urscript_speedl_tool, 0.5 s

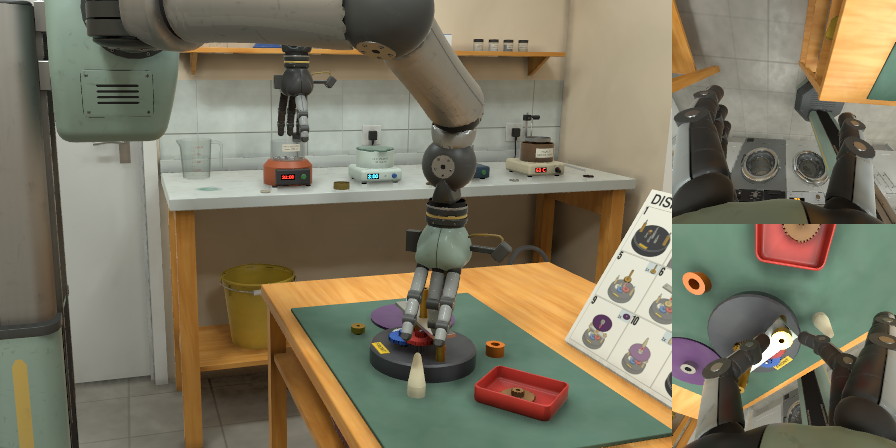R 159 368 999, -1 100 0, -39 0 -92, 32, tips 0 -26 145, 23 97 134, 0 24 146, -23 100 131. L -91 154 1670, 0 100 0, 28 0 -96, 126, tips 0 76 145, 23 -74 147, 0 -74 147, -23 -74 147. Base. Camera 1320, 0 22 98, 100 -1 0

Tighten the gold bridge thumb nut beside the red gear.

speedl(in_tool([0.003, -0.003, 0.001, 0.00, 0.00, -1.96]), a=5) # right
rq_move(191) # right
set_thumb([0.000, 0.000, 0.000]) # right
set_index([0.000, 0.008, -0.009]) # right
set_middle([0.000, 0.000, 0.000]) # right
set_ring([0.000, 0.000, 0.000]) # right
speedl(in_tool([0.000, 0.000, 0.000, 0.00, 0.00, 0.00]), a=5) # left
rq_move(0) # left
set_thumb([0.000, 0.000, 0.000]) # left
set_index([0.000, 0.000, 0.000]) # left
set_middle([0.000, 0.000, 0.000]) # left
set_ring([0.000, 0.000, 0.000]) # left
set_base([0.000, 0.000, 0.000])
